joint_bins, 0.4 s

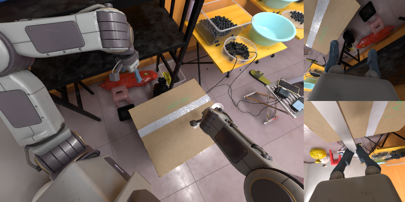R joints 125 -6 29 92 36 -3 21, 505 -116 97, 51 -14 -85, 28 96 1, 2. L joints 154 33 37 102 72 -47 -39, 371 270 264, 0 0 -100, 0 100 0, 72. Torso joints 145. Base. Head 37 69. Camera 205 34 662, 29 22 -93, 61 -79 0

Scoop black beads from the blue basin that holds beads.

193 162 151 206 121 130 103 2 128 128 128 128 128 128 128 255 128 128 128 128 128 128
